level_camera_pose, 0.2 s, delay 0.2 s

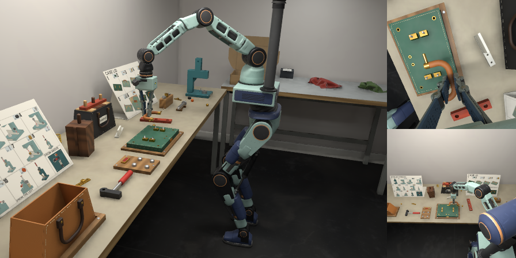R -215 519 1598, 1 100 0, -96 1 27, 14. Base. Camera 638, 1 35 94, 100 -4 0
R446630650501600500404501527014 B500500500

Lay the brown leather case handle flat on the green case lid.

R447636632501600499403501526000
